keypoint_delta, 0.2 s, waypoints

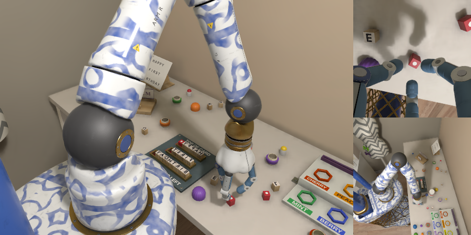R 141 577 520, 0 100 -1, 52 -1 -86, 29, tips 0 -23 147, 20 11 147, -19 11 146. Base. Camera 1361, 0 56 83, 100 0 0

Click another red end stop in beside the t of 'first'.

R501518501498500504502500496t500499500i500501500m500501500 B500500500
